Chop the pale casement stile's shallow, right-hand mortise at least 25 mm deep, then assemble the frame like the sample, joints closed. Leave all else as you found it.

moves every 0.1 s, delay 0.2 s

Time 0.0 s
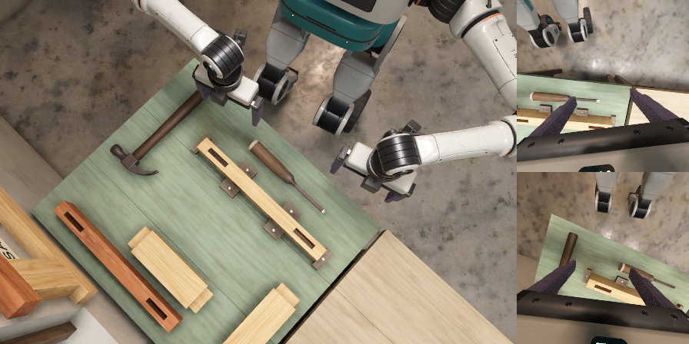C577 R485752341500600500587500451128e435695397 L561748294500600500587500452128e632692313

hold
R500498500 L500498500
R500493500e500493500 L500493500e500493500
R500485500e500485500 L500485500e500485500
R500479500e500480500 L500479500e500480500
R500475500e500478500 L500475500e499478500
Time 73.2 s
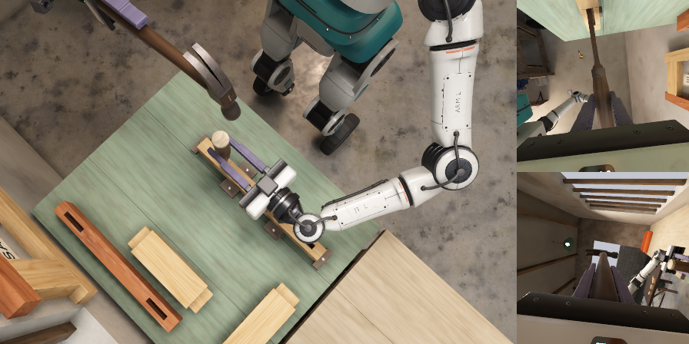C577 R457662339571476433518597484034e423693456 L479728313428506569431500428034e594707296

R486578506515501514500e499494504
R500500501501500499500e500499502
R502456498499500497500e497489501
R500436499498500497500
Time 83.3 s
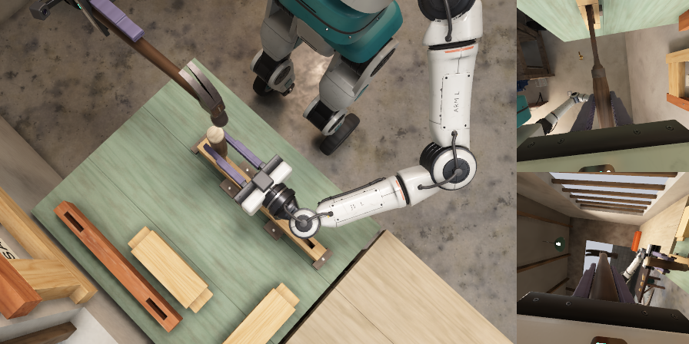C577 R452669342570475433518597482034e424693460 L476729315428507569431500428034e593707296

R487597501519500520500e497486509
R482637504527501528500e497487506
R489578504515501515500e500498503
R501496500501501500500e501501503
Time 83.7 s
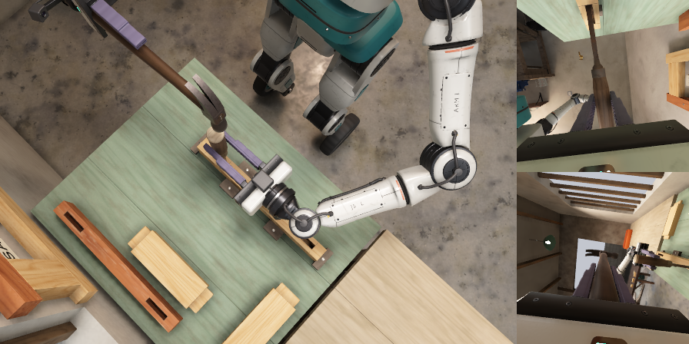C577 R449690343572499431501600500034e423690460 L476729315428507569431500428034e593707296

R503450498500501499500 L500500500
R501428498500500499500 L501502499
R501442499
R501479500 L500503500
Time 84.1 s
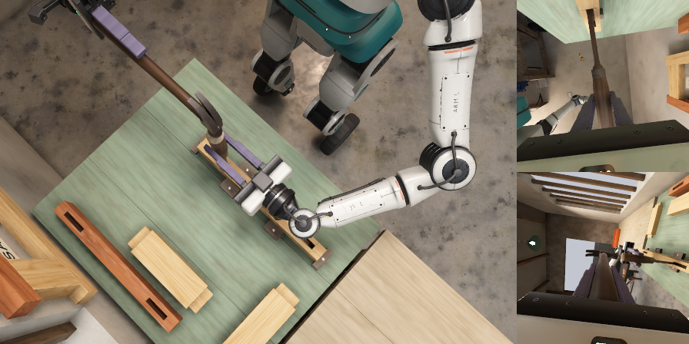C577 R448685342572501431500600501034e423689461 L476730315428508569431500428034e593707296

R499495500498500498500 L499504500
R499495500495500496500
hold
hold
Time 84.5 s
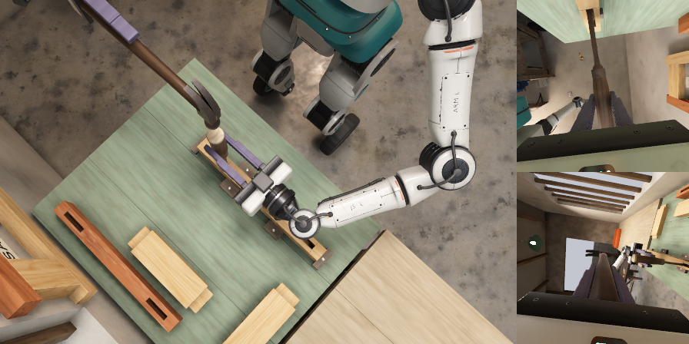C577 R448676343572502431498600502034e422684460 L477730315428508569431500428034e593707296

R499486500497500497500 L500499500
R497480503496500496500 L500495501
R491492510493500493500 L497492503498499498500
R484512516492500491500 L492492507495499496500
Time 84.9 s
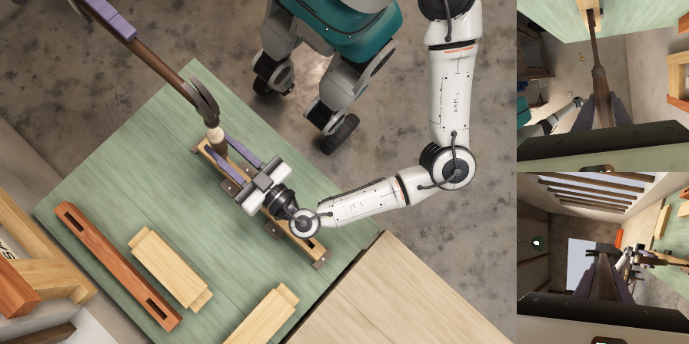C577 R448673343572500431500600500034e422684460 L477730315428508569431500428034e593707296

R479522519491500490500 L487498512493500493500
R479523520491500491500 L485503514492500491500
R480524520491500491500 L485505515491500491500
R480523520491501491500 L485505515491500491500
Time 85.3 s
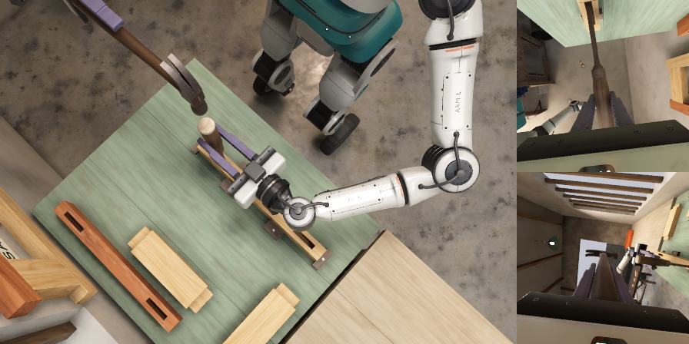C577 R440679350572486432510599490034e424689463 L472728319429520567431500427034e592703294

R480523520491501491500 L486506514491500491500
R480523520491500491500 L488506511492500492500
R482521517492500491500 L496504504495500495500
R485517514493500492500 L503501498
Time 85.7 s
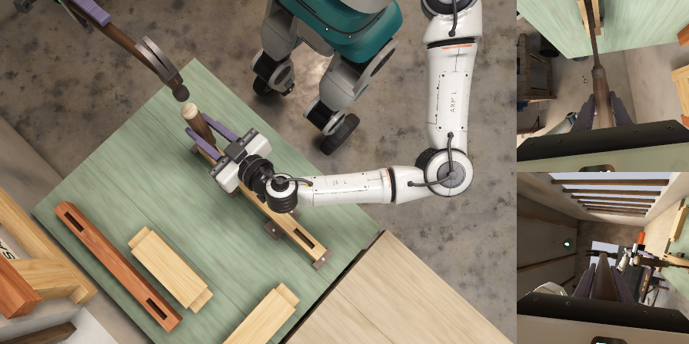C577 R430692360569469434522595479034e427699464 L465732326433540563431500427034e584695290

R493508509495500495500
L502500499
hold
R501497500
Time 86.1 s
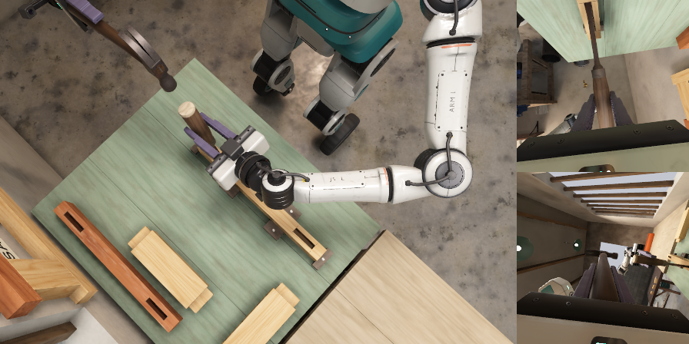C577 R425697364567463436527593474034e429703462 L466732325434542563431500428034e585694289

hold
hold
L502501499
L502503499
L502505499499500499500
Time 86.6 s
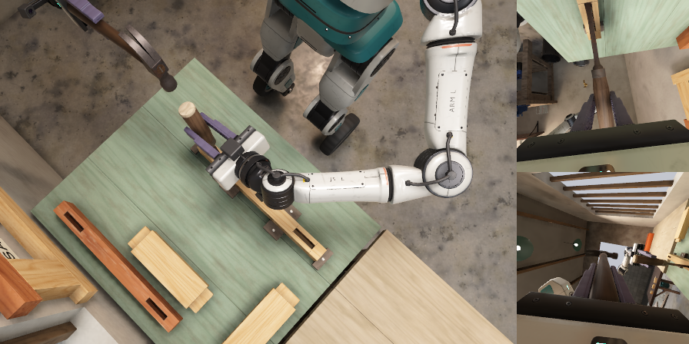C577 R425697364567463436527593474034e429702461 L466732325434542563431500428034e585694289

hold
hold
hold
hold
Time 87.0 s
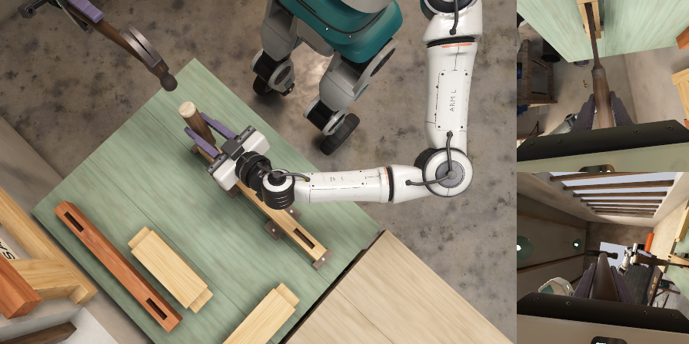C577 R425697364567463436527593474034e429702461 L466732325434542563431500428034e585694289

L501500499
L502500499
L503501498499500498500
L503501498498500497500
hold
L502501499
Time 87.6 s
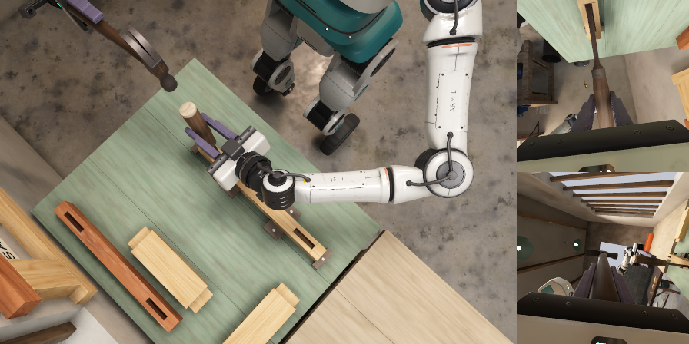C577 R425697364567463436527593474034e429703461 L466732325435543562431500428035e585694289

hold
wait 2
L501503500
hold
L501504500
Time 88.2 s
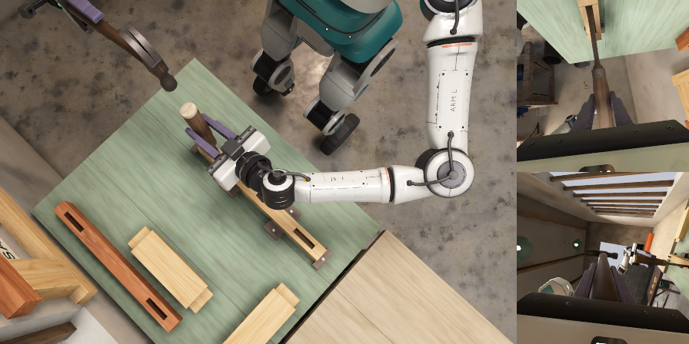C577 R425697364567463436527593474034e429702461 L466732325435544562431500428034e585693289

hold
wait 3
R502461505485500485500
R503433510476500475500
R503462506 L502504500
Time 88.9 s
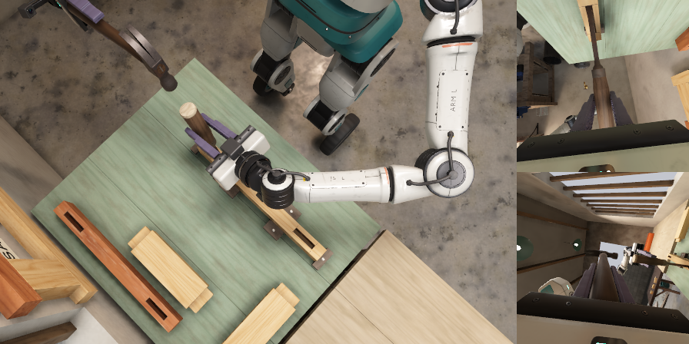C577 R425697364567463436527593474034e429702461 L466732325435544562431500428034e585693289

R506522493502500502500
R513594476521500521500
R518633469529501529500e497500478
R511576484516500515500e499500488
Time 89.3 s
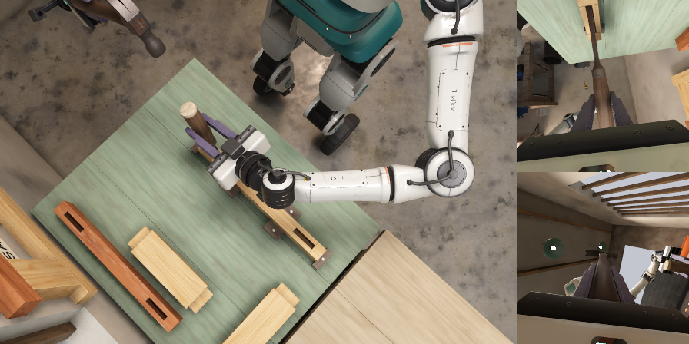C577 R428691364562448441537585463034e431707459 L466732325435544562431500428034e585693289

R502500501503500502500e500498506
R498465506500500498500e497490520
R494447510495500493500e496489519
R488417517485500485500e498491517 L502505500
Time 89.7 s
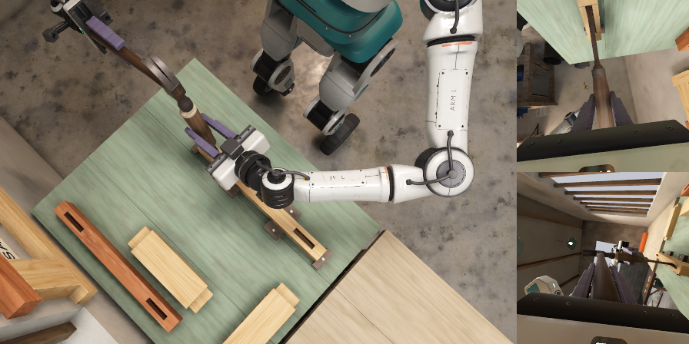C577 R431714359568464436525593475034e431709455 L466732325435544562431500428034e584693289

R486409521480500480500e501496514
R492452512489500489500 L502504500
R503517496503499503500
R514595476520500520500 L501505499
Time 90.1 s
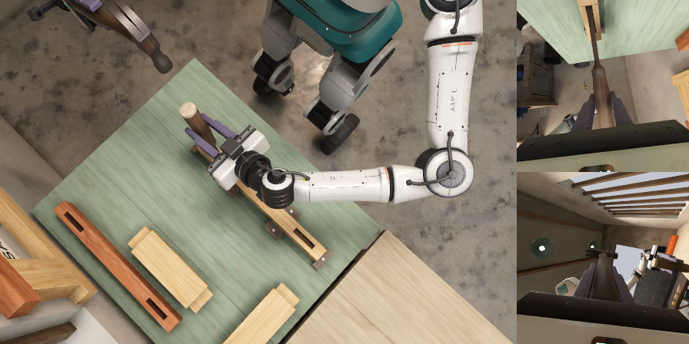C577 R426680366557439445543580458034e430705463 L466732325435544562431499428034e585693289

R519634469527501529500
R511577484515500515500
R501500500502500499500e499497504
R491457509500500497500e492481521
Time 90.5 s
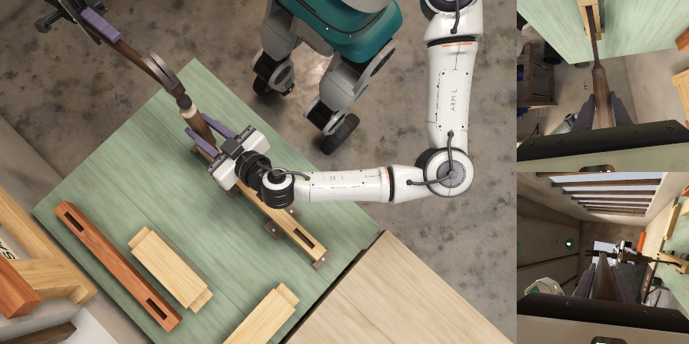C577 R431713359569470434520596478037e430707457 L466732325435544562431500428035e584693289

R483441515499500497500
R485450513497500498500
hold
R500496500
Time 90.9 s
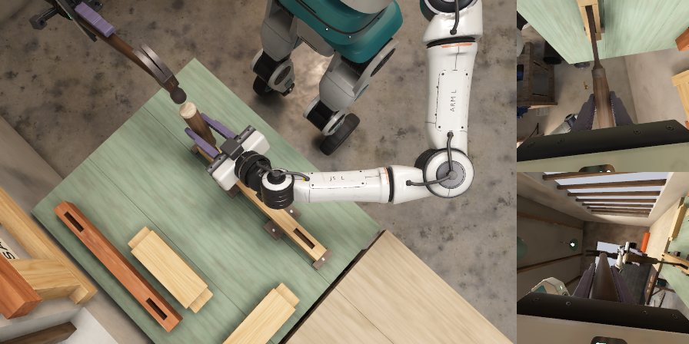C577 R427701362567464435526593475034e429704460 L466732325435544562431500428034e584693289

hold
R500496500495500496500 L500500500500500500500
L501500500
R500498499496500496500 L501500500499500499500
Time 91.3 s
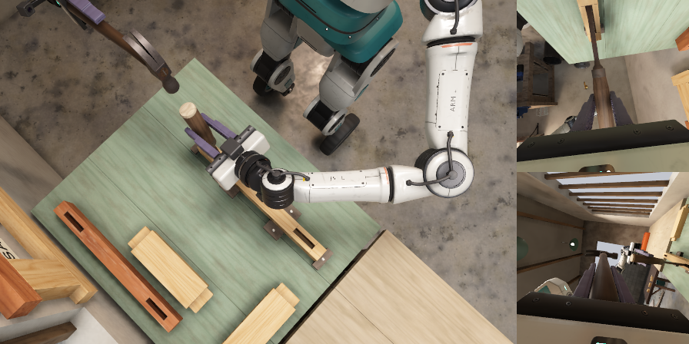C577 R426697364568466435525594477034e428701462 L466732325435544562431500428034e584693289

L501501500498500498500
L500502499497500496500
L500502499
hold
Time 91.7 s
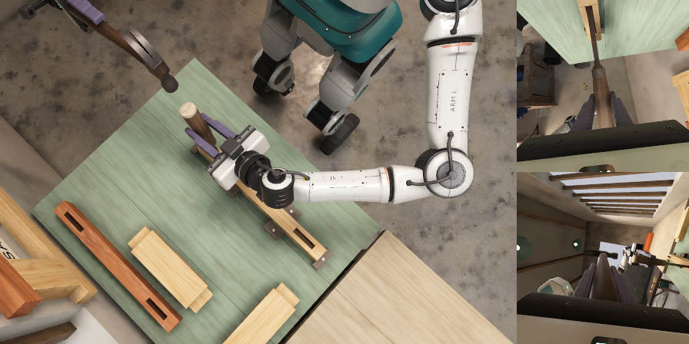C577 R426697363567463436527593474034e429703461 L466732325436546561431500428035e584692289

hold
L501502499
L501503499
L501504498
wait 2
L502505499
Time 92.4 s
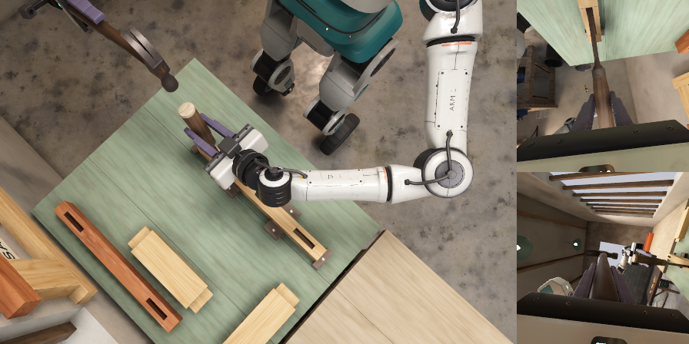C577 R426697364567463436527593474034e429703461 L466732325437547561431501428034e583691289

hold
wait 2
R500461505485500484500
R500434510475500474500
R501463507484500483500
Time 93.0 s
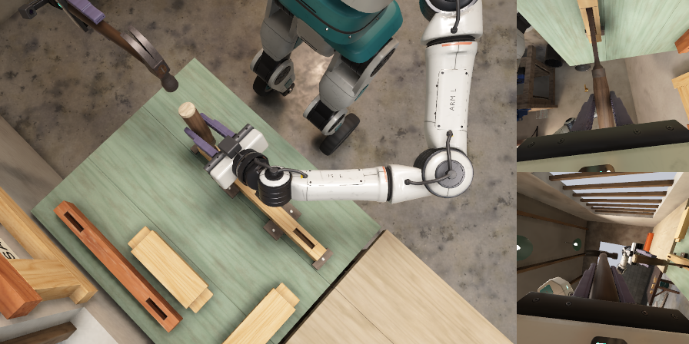C577 R426697364567463436527593474034e429703461 L466732325436548561431500428034e583691288

R505522494503500502500
R513593476520500521500 L501504498
R519633469528500529500e498502475
R512577483516500515500e499500488
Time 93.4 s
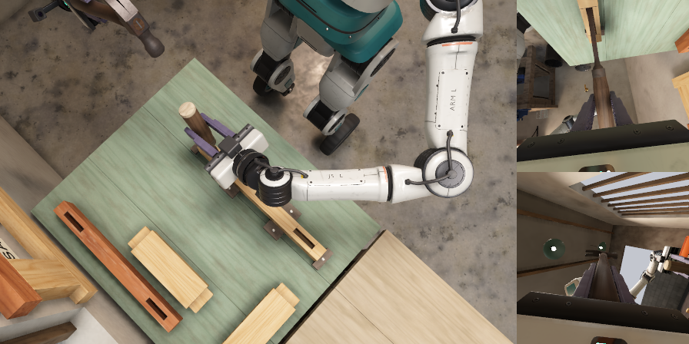C577 R427687365559442444542582460034e431707461 L466732325436547561431500428034e583691289

R501500501502500501500e500498505
R498466506499500497500
R494448510495500493500
R488417517485500484500 L502504498
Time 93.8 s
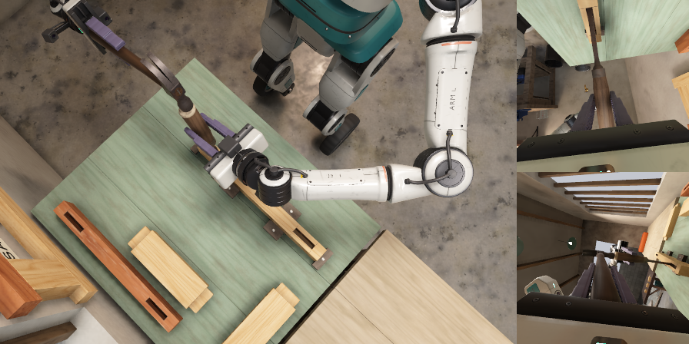C577 R431714359568464436525593474034e431710454 L466732325437548561431500428034e583691289

R486410520480500480500
R493453511488500489500
R503518496503499503500
R514595476520500520500e499504483
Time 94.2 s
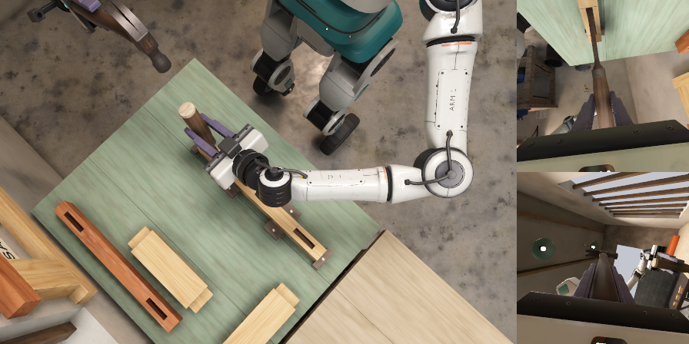C577 R426681366557439445544579457034e431706462 L466732325436547561431500428034e583692289

R519634469528501529500e499506475
R512577484515500515500
R502501501502500499500
R491457509501500497500
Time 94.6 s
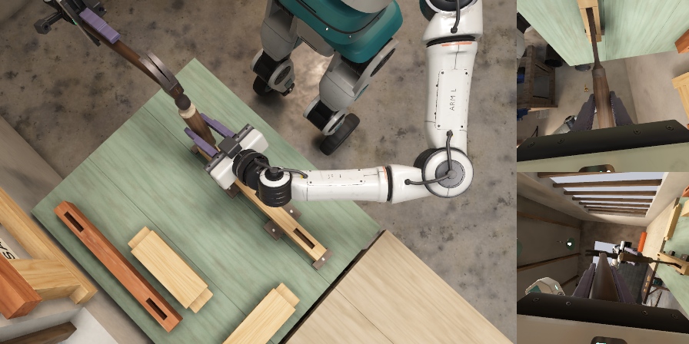C577 R430713359569470434521595478036e430707456 L466732325436547561431500428035e583691289

R483439515500500498500
R485449512497500499500
R495482505498500499500
hold
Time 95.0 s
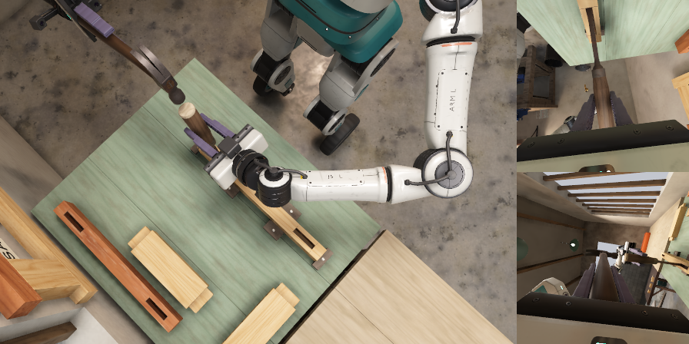C577 R426698363567464435526593475034e429703461 L466732325436547561431500428034e583691289

R500496500
R501496500496500496500
R500497500496500496500
R500498499
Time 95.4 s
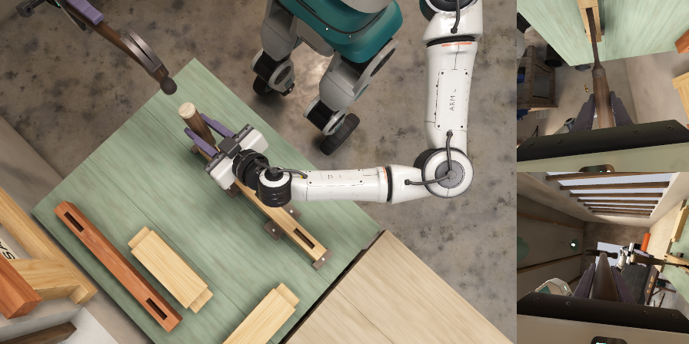C577 R425697364568466435525594476034e428702462 L466732325436547561431500428034e583691289

R500498499497500497500
L502505499
R501491501495500495500
R503460506485500485500
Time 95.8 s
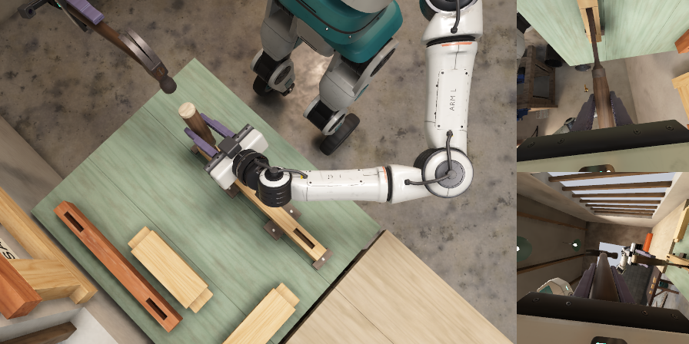C577 R425697363567464435526593475034e429703461 L466732325436547561431500428034e583691289

R504436510477500476500e506510506
R504465506485499485500e504507501
R506522494502499502500e501504494
R512594476520500521500e500504483 L501505498
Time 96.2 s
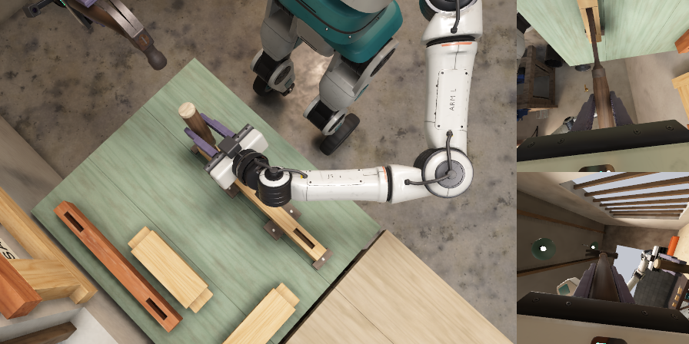C577 R427680366556437446545578456034e431706463 L466732325436547561431500428034e583692289

R517633469528501529500e500506475
R511577484516500515500e502505487
R502500500501500499500e502500505
R498466505498500495500e498490519
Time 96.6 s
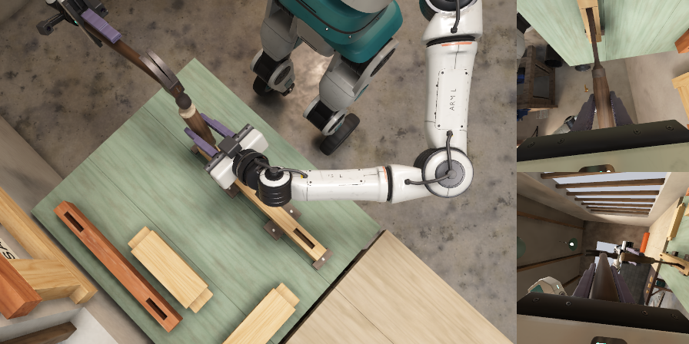C577 R431714359568468435522595477036e430707456 L466732325436548561431500428035e583691288

R494447509493500492500e497489519
R488417517484500485500e500492519
R487410521481500480500e502496517 L502504499
R494452511489499489500e501499506
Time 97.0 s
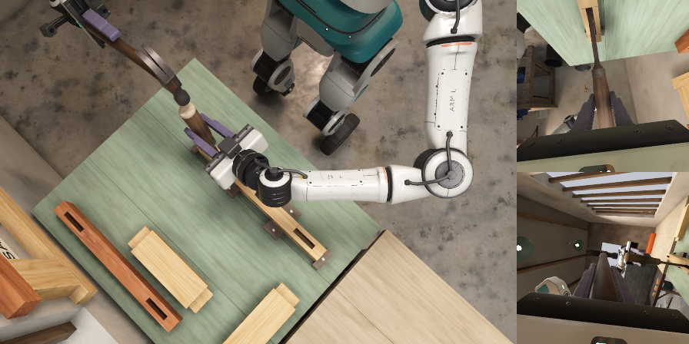C577 R430704361565457437531590470034e430707458 L466732325436547561431500428034e583691288

R503517496502499503500e501503495
R513595476519500520500e500506482
R518634469528500529500e501508474 L501505498
R511578484516500515500e501505485
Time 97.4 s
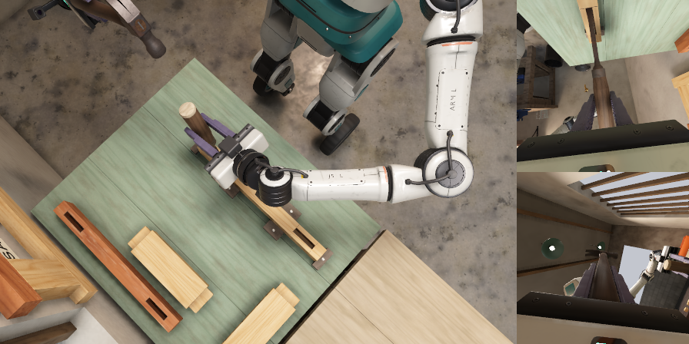C577 R428691364562448441537585463034e430706459 L466732325436547561431500428034e583691288

R501498501500500498500e502500504
R491458510499500497500e496486522 L501504498
R483439514498500497500e491476524
R485450512e494482515
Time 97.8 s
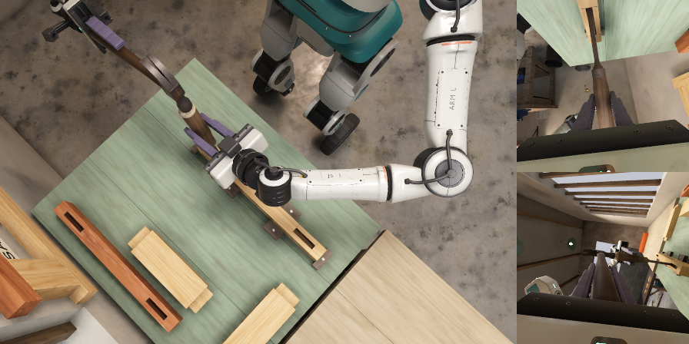C577 R431714359567463435526593474034e431709455 L466732325437548561431500428034e583691289

R496482505498499498500e500495505
Re501501499
Re501503497
Re502504499
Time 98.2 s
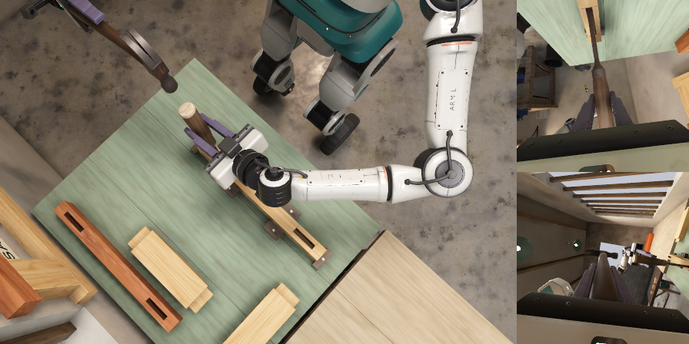C577 R426697364567463435527593475034e428702462 L466732325436547561431500428034e583692289

Re502504498
hold
R500492501495500496500e503505499
R501461505485500485500e507510503
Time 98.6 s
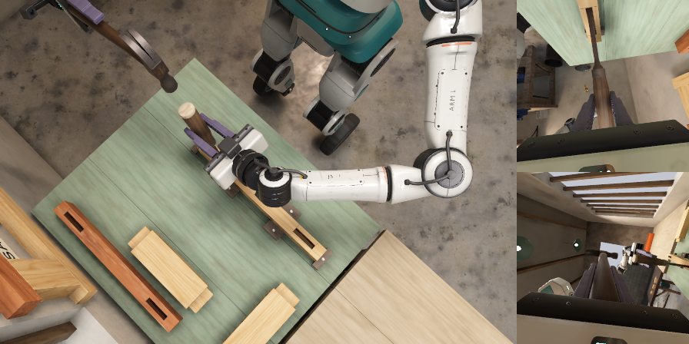C577 R426697363567463436527593474034e428702461 L466732325436547561431500428034e583691289

R503436509477500476500e509514505 L502504499
R504465505485499485500e507512499
R505521494502499503500e502505493
R512594476520500521500e500504484 L501504498
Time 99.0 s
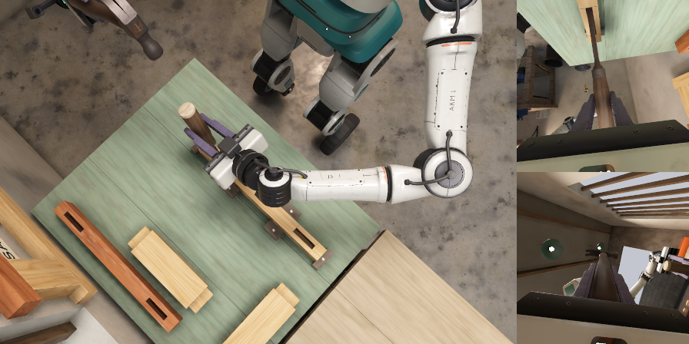C577 R427681366556437447546577456034e431706462 L466732325436547561431500428034e583692289

R517634470528501529500e501507476
R511577484516500515500e503506487
R502500500501500499500e502500505
R498466506498500495500e498491519
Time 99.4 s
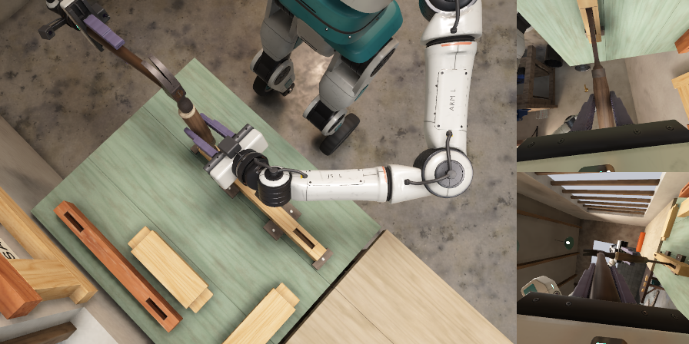C577 R431716358569467435522594475039e430708455 L466732325436548561431500428034e583691288

R494447509494500491500e498489521
R488417516484500484500e500491519
R488410520480500480500e501496516
R493452511489499489500e502499507
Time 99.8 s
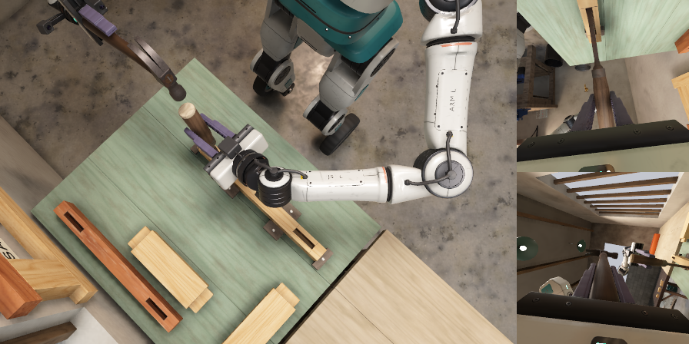C577 R429699361563453438534588468034e431707458 L466732325436547561431500428034e583691288

R503518496503499504500e501502496
R512594477519500521500e500505483 L501505498
R518634470527500529500e501508474
R511577484515500514500e503506486
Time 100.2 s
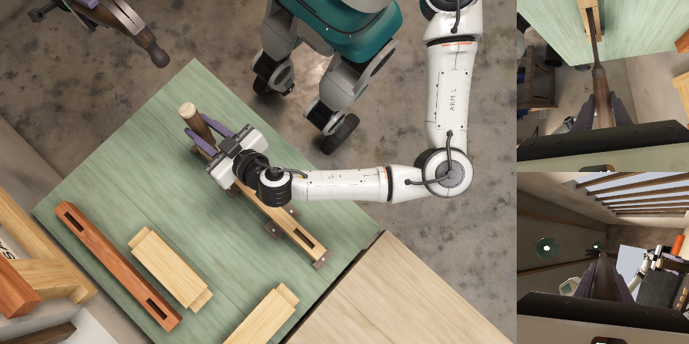C577 R429700362565456438531590469034e430706459 L466732325436547561431500428034e583692288

R500497501501500498500e502499505
R490456510499500497500e495484522
R482437515497500497500e492475525 L500501499
R485450513496500497500e495483515 L501502500
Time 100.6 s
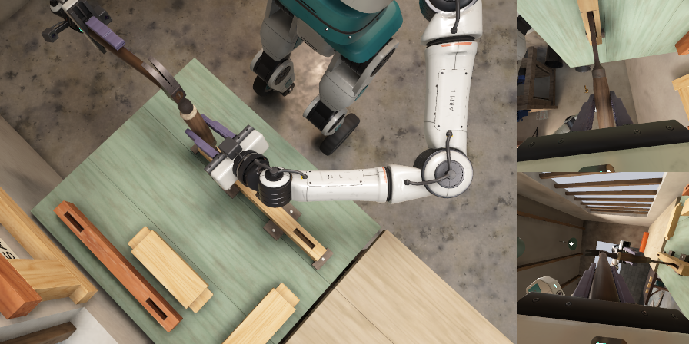C577 R431713359568464435526593476034e431709454 L466734325437548561431501428034e583692289

R495482506e500496505
Re501501502 L500503500
hold
L501504500
